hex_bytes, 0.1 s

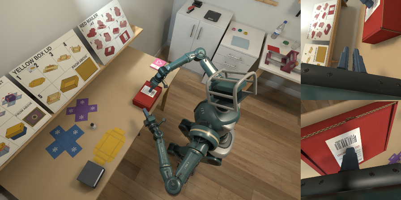R 63 1072 797, -39 90 -19, -44 -36 -82, 0. L 19 1012 576, -43 7 90, 2 100 -7, 12. Base. Camera 1957, 5 83 55, 100 -6 0

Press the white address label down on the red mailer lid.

84F82179381E7F67F7FFF800800800800800800E3E800800800
